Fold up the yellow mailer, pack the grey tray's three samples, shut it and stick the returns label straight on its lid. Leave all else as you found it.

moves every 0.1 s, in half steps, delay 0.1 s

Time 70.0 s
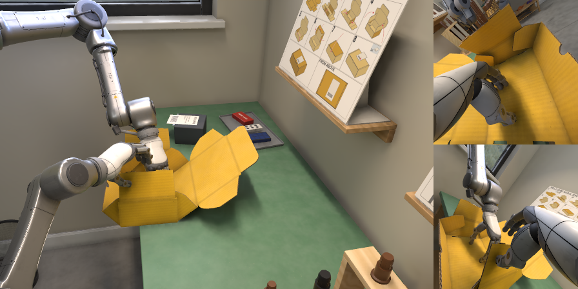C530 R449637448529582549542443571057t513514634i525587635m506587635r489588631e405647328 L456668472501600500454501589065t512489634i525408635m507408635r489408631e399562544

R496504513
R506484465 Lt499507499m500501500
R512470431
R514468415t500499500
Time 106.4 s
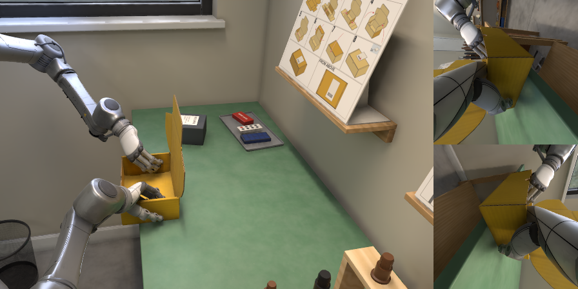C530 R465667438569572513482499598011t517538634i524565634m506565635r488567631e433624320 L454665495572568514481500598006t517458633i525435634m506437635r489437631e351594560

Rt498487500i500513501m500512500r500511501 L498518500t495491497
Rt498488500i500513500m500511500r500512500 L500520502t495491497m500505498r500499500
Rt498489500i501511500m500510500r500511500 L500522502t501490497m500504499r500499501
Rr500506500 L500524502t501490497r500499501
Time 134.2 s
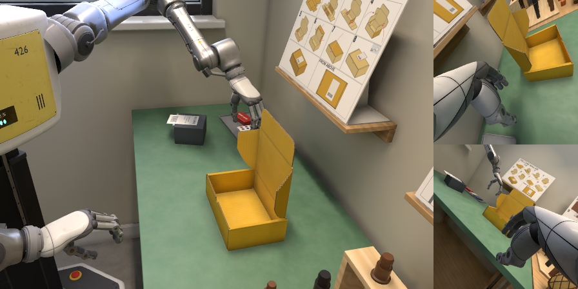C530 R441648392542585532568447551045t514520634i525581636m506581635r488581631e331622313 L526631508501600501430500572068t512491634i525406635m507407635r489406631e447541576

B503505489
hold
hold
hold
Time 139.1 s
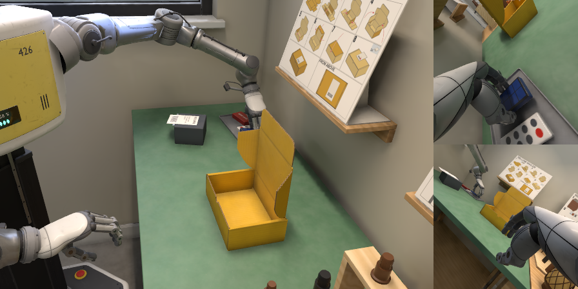C530 R441648391543585530570447548045t514520634i525581636m506581635r488581631e328622316 L542661555514599500474504596052t513486634i525418635m507417635r489420631e456569576

L473428518502500486500t501482498i499513498m500507499e467424515
L482452511t501482498r500502500e479452507
L493482503500500498500t501482498r500502500e494486501
Lt501481498e500502500
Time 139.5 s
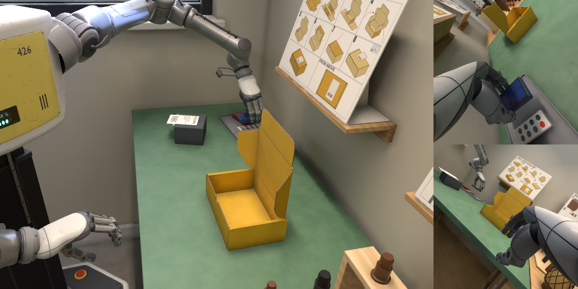C530 R441648390544585530570447548045t514520634i525581636m506581635r488581631e328622316 L538648559523597503474503596051t513486634i525419636m507418635r489422631e450553579

Lt501481497r500502500
L496496499t501481497
Lt501481497
L481494481t501481497e493490503
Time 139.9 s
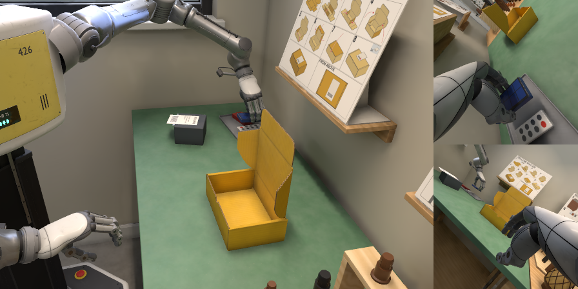C530 R441648390543585530570447548045t514520634i525581636m506581635r488581631e328622316 L539648558523597503474503596051t513486634i525419636m507418636r489423631e450553579

L456494448500498502500t501481498e481468505
L436492422499496504500t501481498r500502500e475450504
L428490411497496504500t501481498e473452504
L428490411497496504500t501480498e468470509
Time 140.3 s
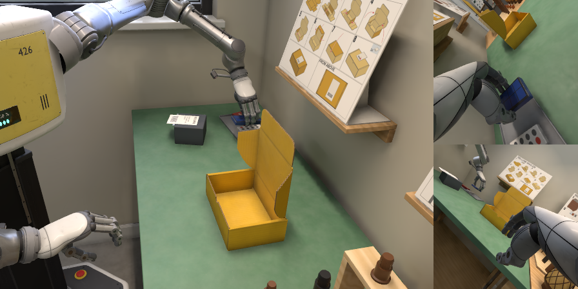C530 R441648391543585530570447548045t514520634i525581636m506581635r488581631e328622316 L531647549521598503472503596051t513486634i525420636m507419636r489424631e447546579

L427492415t501480497r500503499e465484512
L429490415498498502500t501480497e463492514
L429492415497496504500t501480497e462508518
L430490413t501480497e464520518
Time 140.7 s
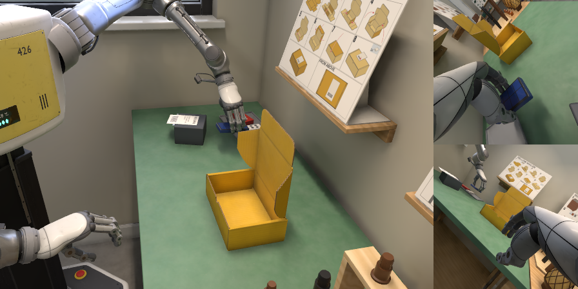C530 R441648390543585530570447548045t514520634i525581636m506581635r488581631e329622316 L517646531519598503470503595051t513486634i525420636m507419636r489424631e441541581

L430490411498496502500t501480498e464538520
L430490411497496504500t501480498e453574528
L432492409t501480497e455598527
Re498502500 L451494406498496502500t501480497r500502500e488594510
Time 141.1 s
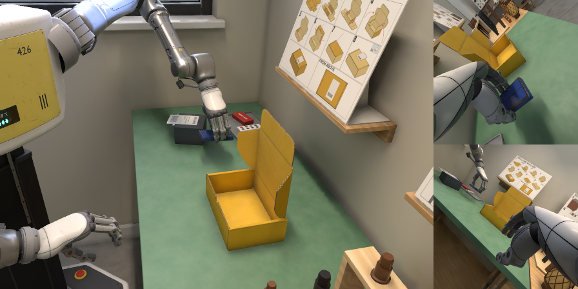C530 R441648390543585530570447548045t514520634i525581636m506581635r488581631e329622316 L502644513516599503467503594051t512486634i525420636m507419636r489424631e432549586

Re498502500 L480496401498496502500t501480497e534576492
L507498398498498502500t501480497
L524500397498498502500t501480497r500503499
L530498396497496504500t501480497
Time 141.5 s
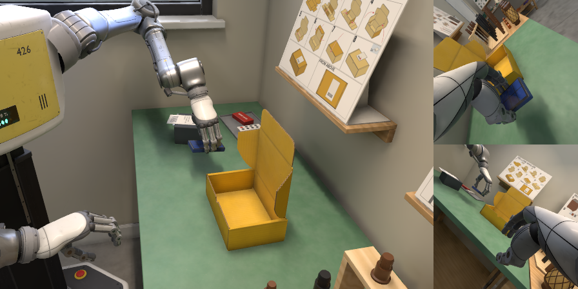C530 R441648390544585530570447548045t514520634i525581636m506581635r488581631e329622316 L497643493515599502465503593051t513486634i525420636m507419636r489424632e437567585

L530498396t501480497
L536498399t501480497
L549500405498500500500t501480497
L560502411t501480497
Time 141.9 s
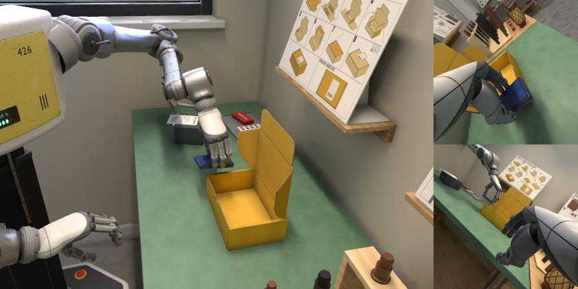C530 R441648390544585530570447548045t514520634i525581636m506581635r488581631e328622316 L502644473513599502463503593051t513486634i525420636m507419636r489424631e454587574

L567504416t501480498
L558524435498500500500t501480498
L537558464t501480497
L516584491t501480497m499505499
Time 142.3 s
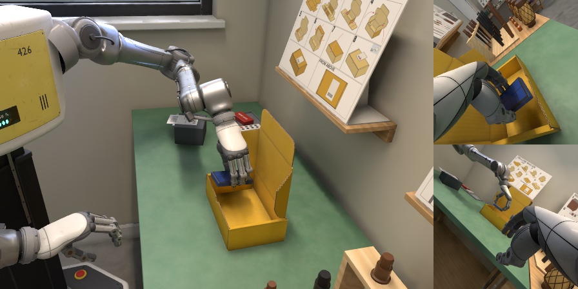C530 R441648390544585530570447548045t514520634i525581636m506581635r488581631e328622316 L515645455512599502463503593051t512486634i525420636m507419636r489424631e468601557

L506592503t501480497
L503582507t501480497
L501560504t501480497
L499534504t501480497
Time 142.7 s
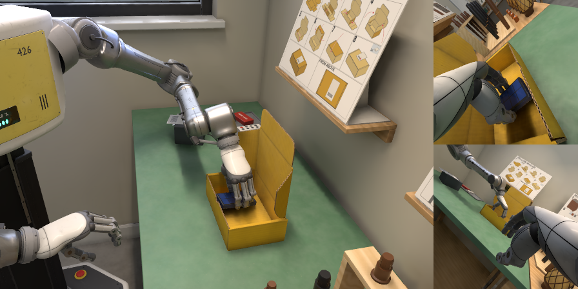C530 R441648390544585530570447548045t514520634i525581636m506581635r488581631e328622316 L519662452512599501463503593051t513486634i525420636m506419636r489424631e465611553

L498516502t501480497r500502500
Lt501480497i499511498r500501500
Lt501480497r500500501
Lt500480497m500504499
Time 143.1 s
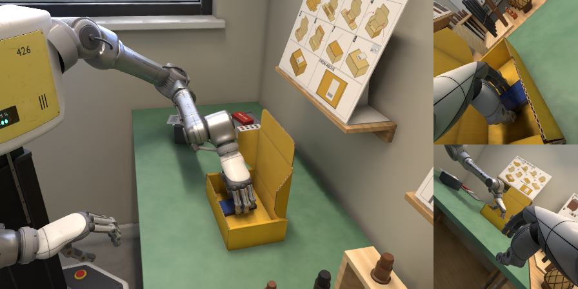C530 R441648390544585530570447548045t514520634i525581636m506581635r488581631e328622316 L519667451514599501463505593051t512487634i525420636m506419636r489424630e464613552

L500498500500500500500t500480497
Lt500480498
Lt500480498r500501500
Lt500480498
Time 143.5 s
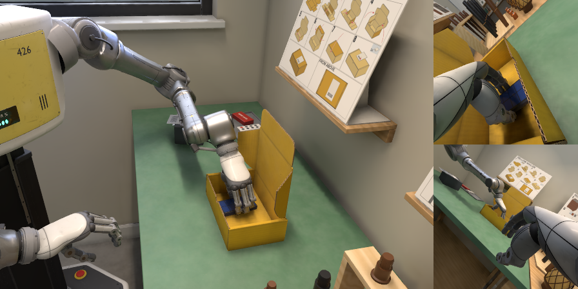C530 R441648390543585530570447548045t514520634i525581636m506581635r488581631e328622316 L519667451515599500463505593051t512487634i525420636m506419636r489424631e464614552

Lt500480497
L498498500500500500500t500480497
Lt500480497
Lt500480497
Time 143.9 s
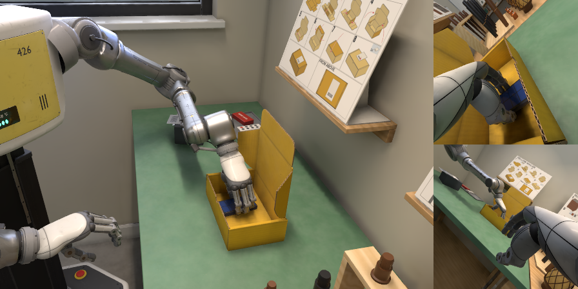C530 R441648390544585530570447548045t514520634i525581636m506581635r488581631e328622316 L519667451515599500463505593051t512487634i525420636m506419636r489424631e464614552

Lt500480497
Lt500484498i499509498m500504499r500501500
Lt500494500i500503500m500502500
Lt500501500i500499500m500499500r500499500
hold
Li500499500m500499500r500498500
Lt500501500m500499500r500498500
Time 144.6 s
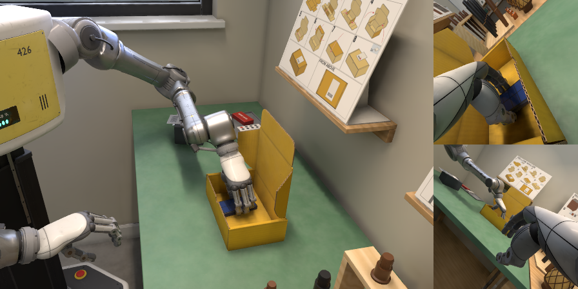C530 R441648390544585530570447548045t514520634i525581636m506581635r488581631e328622316 L519667451514599500463505593054t512488634i525418636m506418636r489423631e463614552

Lt500502500i500498500m500497500r500497500
Lt499505500i500493500m500493500r500492500
Lt500503500i500492500r500489500
Lt500500499
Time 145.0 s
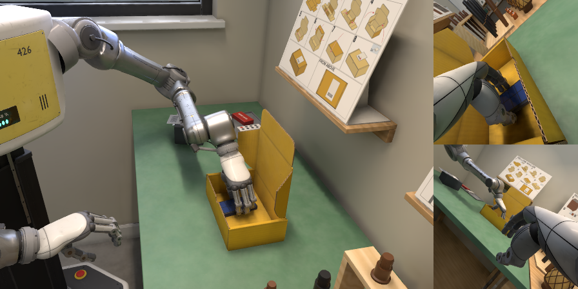C530 R441648390544585530570447548045t514520634i525581636m506581635r488581631e328622316 L519667451514599500463505593060t512491634i525415636m506414636r489419631e464614552

L498494502t500497500
L497466504502500502500t501497500i500500499
L493432505501500504500
L488408500
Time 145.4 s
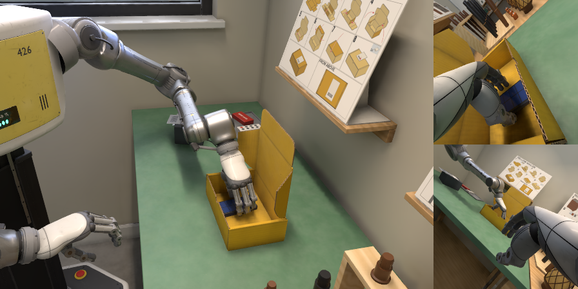C530 R441648390544585530570447548045t514520634i525581636m506581635r488581631e328622316 L519666451514599501463505593064t512490634i525409636m506410636r489410631e464612553

L480402497t500499500
L466422506
L451452526
L444480557
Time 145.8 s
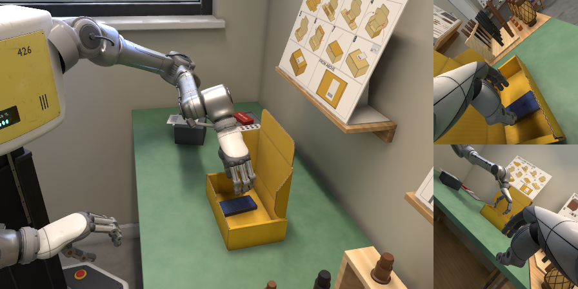C530 R441648390544585530570447548045t514520634i525581636m506581635r488581631e328622316 L516648451513599501463504593062t512489634i525410635m506410636r489410631e468602557

L445496582500498500500
L451502597500492500500
L457504598500482502500
L463502599498472502500e406458561
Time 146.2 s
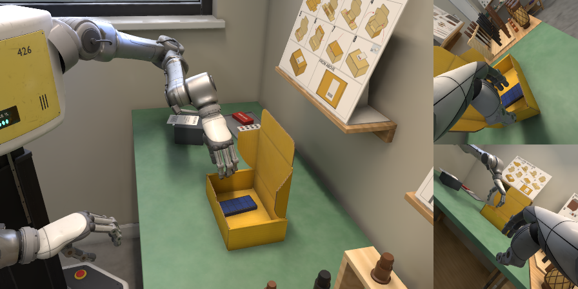C530 R441648390544585530570447548045t514520634i525581636m506581635r488581631e328622316 L505644467513599501460504592062t512488634i525410635m506410636r489410631e456592571

L469502600498466502500e395474555
L470500602498464502500e389482546
L470500602498462502500
L481502602500462500500
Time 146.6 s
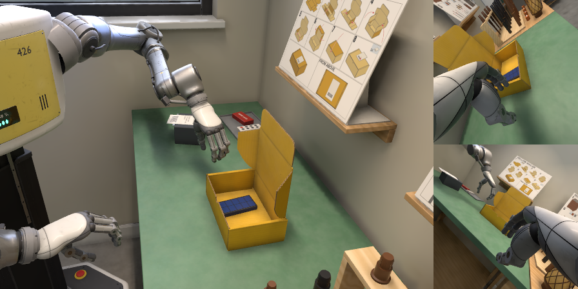C530 R441648390543585530570447548045t514520634i525581636m506581635r488581631e328622316 L499644485512599501444506582062t512488634i525410635m506410636r489410631e434584583

L495502601500462500500
L512502597500462502500
L526504596500462502500
L533504595500462500500
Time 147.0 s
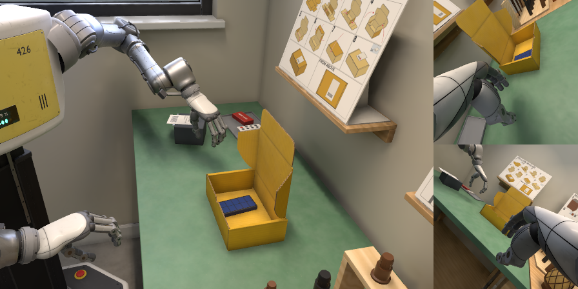C530 R441648390544585530570447548045t514520634i525581636m506581635r488581631e329622316 L497645509510599502422507562062t512488634i525410635m506410636r489410631e414584588

L535504595498460500500
L532502597498460500500
L532502597498462500500
L533502595498462500500
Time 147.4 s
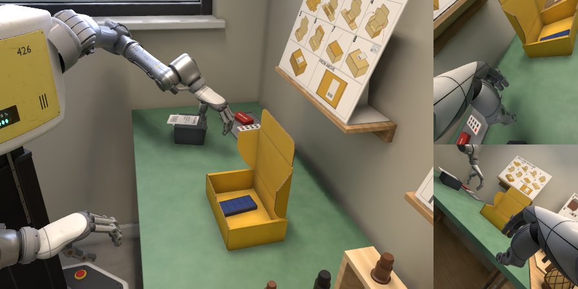C530 R441648390543585530570447548045t514520634i525581636m506581635r488581631e329622316 L504645528508600502408507538062t512488634i525410635m506410636r489410631e405586588

L535502595498462500500
L534502597500462500500
L532504597500462502500
L533502595498460502500
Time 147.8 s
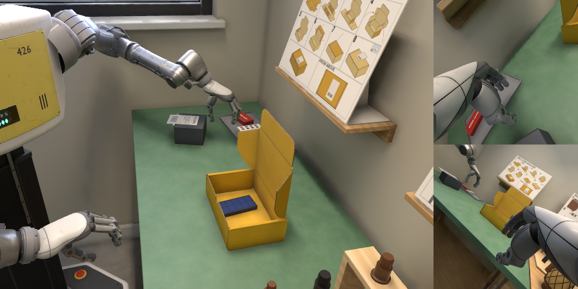C530 R441648390544585530570447548045t514520634i525581636m506581635r488581631e329622316 L511646548507600502401507512062t512488634i525410635m506410636r489410631e403589587

L533502595498460500500e513514496
L533502595498462500500e517516495
L533502595500462500500e521514495
L533502595498462500500e530518493
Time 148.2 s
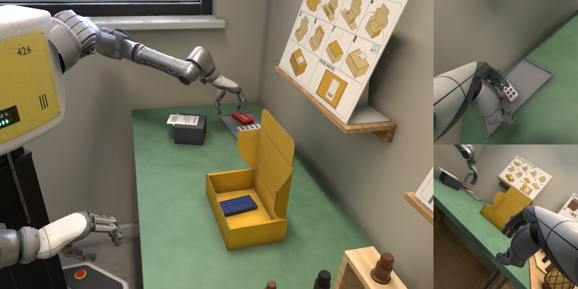C530 R441648390544585530570447548045t514520634i525581636m506581635r488581631e329622316 L519647567505600501401505485062t512488634i525410635m506410636r489410631e405591586

L533502595498462500500e532516493
L531502594498462500500
L529502592500462500500
L518500560500474500500
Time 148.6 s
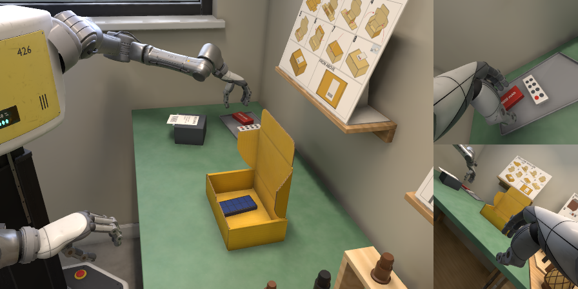C530 R441648390544585530570447548045t514520634i525581636m506581635r488581631e329622316 L526648587504600500409504459062t512488634i525410635m506410636r489410631e412594585

L506500525
hold
L496498499
hold
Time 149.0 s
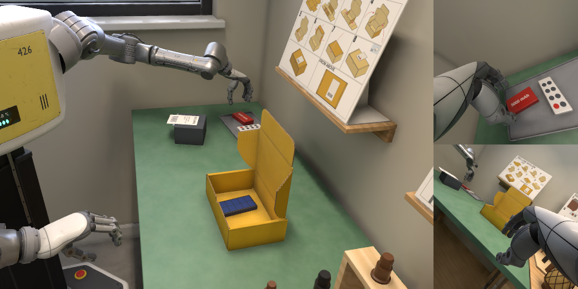C530 R441648390544585530570447548045t514520634i525581636m506581635r488581631e328622316 L529648595504600500414503449062t512488634i525410635m506410636r489410631e415595584

hold
hold
L500498500
hold
hold
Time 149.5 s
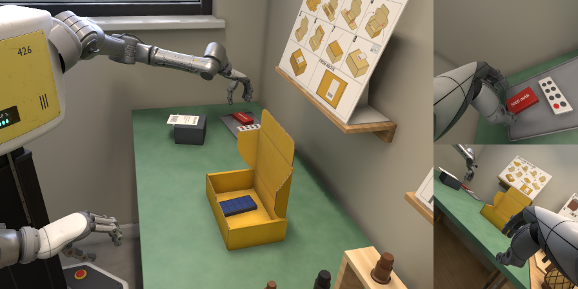C530 R441648390543585530570447548045t514520634i525581636m506581635r488581631e329622316 L529648595504600500414504449062t512488634i525410635m506410636r489410631e416595584

hold
L509522497508498503500t500499500i500501500m500501499
L521546495515498509500
L527558495516498511500
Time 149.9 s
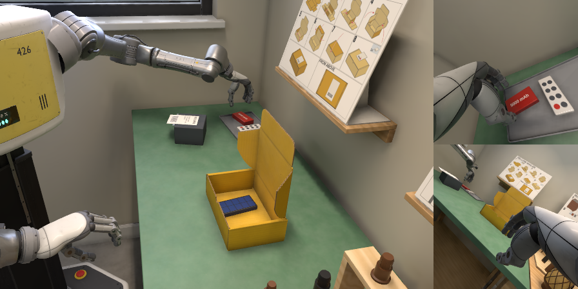C530 R441648390544585530570447548045t514520634i525581636m506581635r488581631e329622316 L530651595502600503414504449061t512488634i525410635m506411635r489410631e417596584

L525554494515498509500
L513544496510498504500
L502536498
L496532499
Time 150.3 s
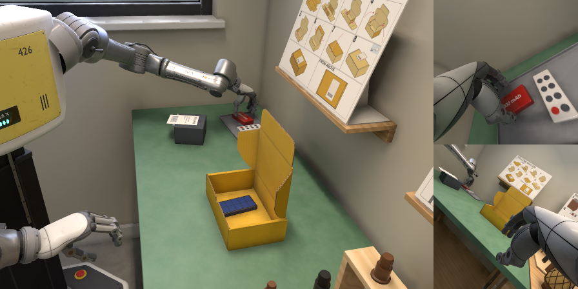C530 R441648390543585530570447548045t514520634i525581636m506581635r488581631e329622316 L535663594497599512415503448060t512488634i525411635m506411635r489410631e426602580

L498526500
L498516500
hold
hold
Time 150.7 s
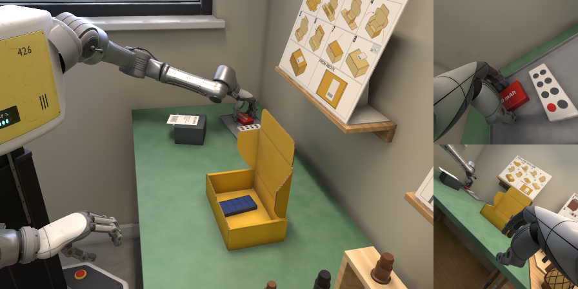C530 R441648390543585530570447548045t514520634i525581636m506581635r488581631e328622316 L535668594497599512415504448061t512488634i525411635m506411635r489410631e426606578

L496500499t500498500i500502500m500501500r500502501
Lt501495500i500505500m500504500r500505501
Li500505500r500505500
L498502500t501495500i500505500m500504500r500505500
Li500505500m500504500r500505500
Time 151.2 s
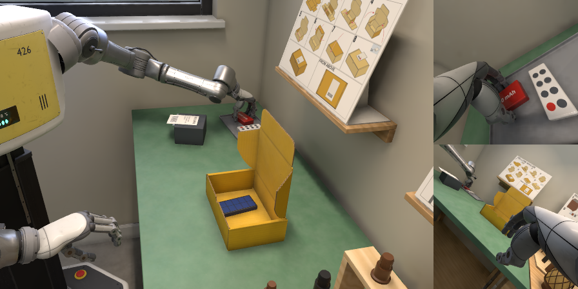C530 R441648390544585530570447548045t514520634i525581636m506581635r488581631e328622316 L535668594497599512415504448054t513486634i525416635m506415635r489415631e426606578

Lt501495500i500505500m500504500r500505500
Li500505500m500504500r500505500
Lt501495500i500505500m500504500r500505500
Lt500499500i499500500m500504500r500505500
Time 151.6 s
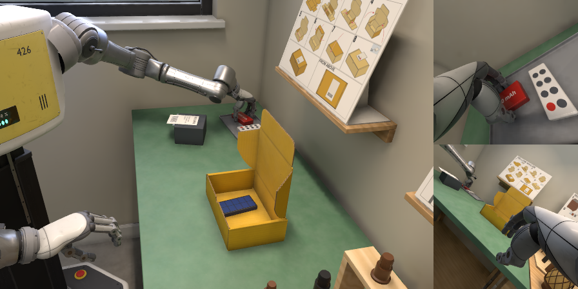C530 R441648390544585530570447548045t514520634i525581636m506581635r488581631e329622316 L535668594497599512415503448049t513485634i525421635m506419635r489420631e426606578

L498498500i500499500m500504500r500500499e502494502
L498480500t500498500i500501500m500499500r500501500
L496456499t501491500i500504500m501500500
L488436498496500497500t501484498i499508499m500502499r500502500
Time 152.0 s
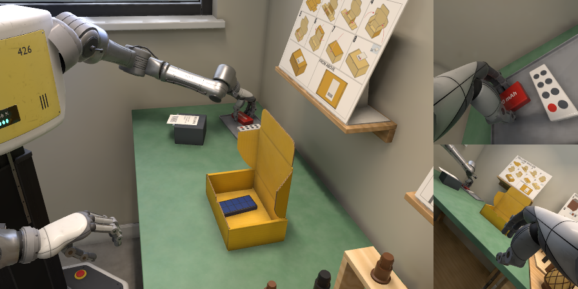C530 R441648391543585530570447548045t514520634i525581636m506581635r488581631e329622316 L535666594497599512415504448048t513486634i525421635m506421635r489422631e426604578

L478426500493500495500t501482497i499510498m500504499r500503499
L469422501489502492500t501484497i499510498m499507499r500503499
L469428501487502492500t499504501i501498501m500499501r500501500
L480456501t499505502i501498501m500501501r500503501
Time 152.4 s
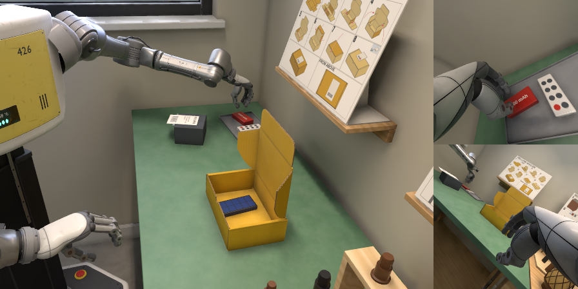C530 R441648390544585530570447548045t514520634i525581636m506581635r488581631e328622316 L530651594502600506415505448020t516466632i524433634m506427634r489425631e420597583

L492484501t499503502i501500501m500503501r500504501
Lr500505500
Lt501496500i500503500m500505500r500506500
Lt501496500i500504500m500505500r500506500
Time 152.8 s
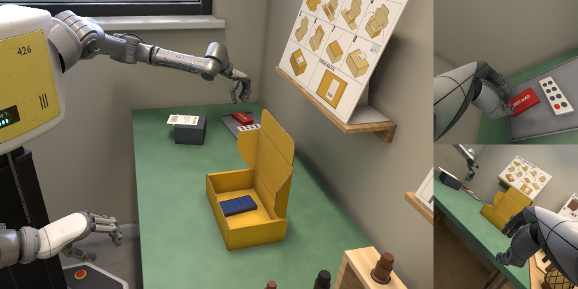C530 R441648390543585530570447548045t514520634i525581636m506581635r488581631e329622316 L529647594502600504415504448024t515470634i525432635m506429635r489430632e417595584

Lt501496500m500505500r500505500
Li500504500m500505500r500506500
Lt500497500i500504500m500505500r500506500
Lt501497500i500504500m500505500r500506500
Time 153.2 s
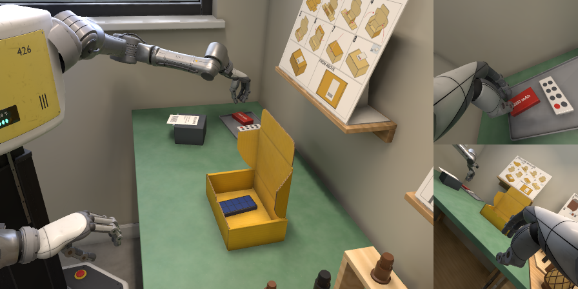C530 R441648390544585530570447548045t514520634i525581636m506581635r488581631e328622316 L529647594502600504415504448014t516466634i525436635m506435635r489437632e417595584

Lt501496500i500504500m500505500r500506500
Li500504501m500505500
Lt501497501i500504501m500505500
Lt501496501i500505500m500504500
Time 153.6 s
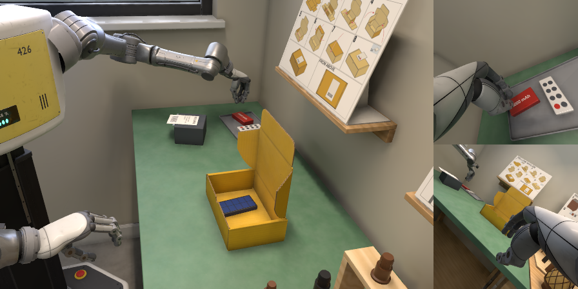C530 R441648390544585530570447548045t514520634i525581636m506581635r488581631e328622316 L529647594502600504415504448004t516462634i525441636m506442636r489444632e417595584

Lt501495500
L496494499t501494500
L494492499t501495498i499503499m500502499
Lt501489496i498506497m500503498
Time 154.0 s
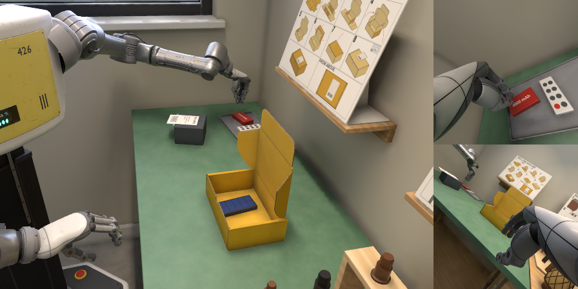C530 R441648390543585530570447548045t514520634i525581636m506581635r488581631e328622316 L529647594502600504415504448000t517457635i525445636m506445636r489445632e417594584

L496496499t502483494i497510496m500505498
Lt501493498i499504498m500502499
Lt500498499i500503499m500500501
Lt500499499i500503499m500500499
Li500502499m500500499
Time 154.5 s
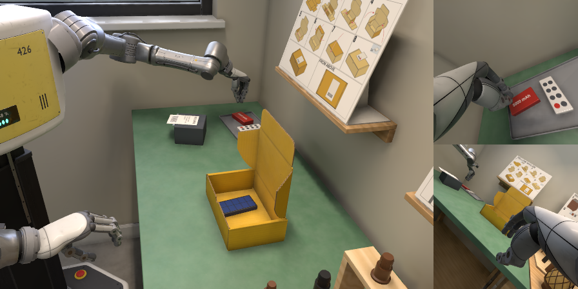C530 R441648390543585530570447548045t514520634i525581636m506581635r488581631e328622316 L529647594502600504415504448000t518455634i525445636m506446635r489445632e416594584

L496496499
hold
L496496499m500501500
hold
Li499503499
Lt500497499
L498500498t499501500i499499500m500496501r500496500
L502506498t497514502i502485502m500485502r500486501
L504510499502500500500t495527501i502472501m500474502r500475501
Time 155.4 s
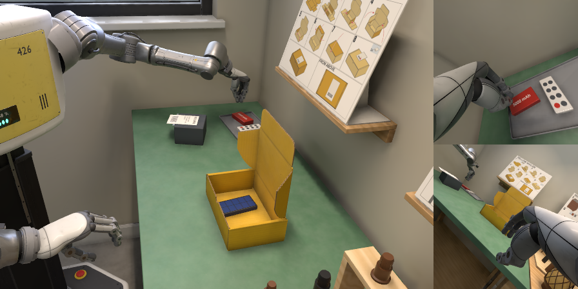C530 R441648390544585530570447548045t514520634i525581636m506581635r488581631e328622316 L528646594502600504415504448000t518456634i525444635m506446635r489444632e416594585

L504510499t495528500i501470500m500474500r500475500
L502510498504500503500i498481499m500484499r500484499
L502510500i498492499m500489499r500490499
L502510498
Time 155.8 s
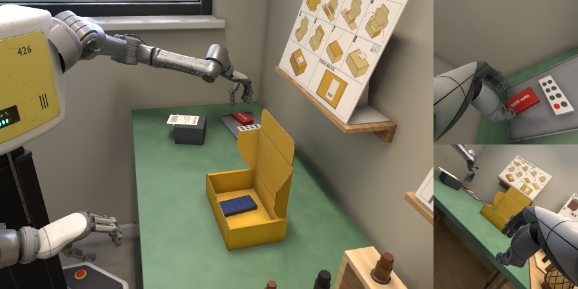C530 R441648390543585530570447548045t514520634i525581636m506581635r488581631e328622316 L530649594501600505415504448053t513485635i526413636m507417636r489416632e418596584

L502510498502500500500
L502510498504500501500
L502510498
L502510498502500502500
